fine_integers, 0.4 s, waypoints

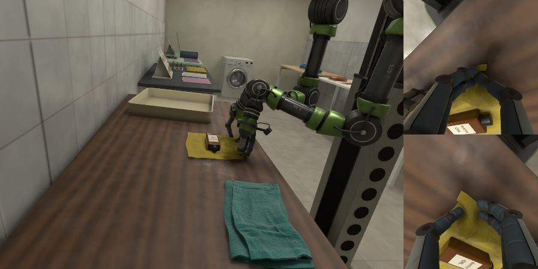R 418 -87 837, -1 2 -100, -67 74 2, 24, tips 0 -22 145, 12 19 147, -12 19 147. L 408 78 846, -11 -16 -98, 58 79 -19, 0, tips 0 15 143, 12 3 145, -12 3 144. Base. Camera 658 933 1249, -8 -92 -37, -99 4 10
41798,-8703,83726,11194,-29284,-333,2419,0,-2205,14475,1152,1899,14652,-1152,1949,14661,40758,7802,84568,-9488,-29187,2835,0,0,1457,14296,1151,289,14479,-1152,334,14419,0,0,0

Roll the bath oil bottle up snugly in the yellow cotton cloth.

41979,-8361,83406,11196,-29224,-441,1142,0,-1597,14512,1152,1118,14655,-1151,1178,14667,40853,7530,84521,-9489,-29184,2840,0,0,872,14083,1152,764,14256,-1151,764,14202,-6,3,0
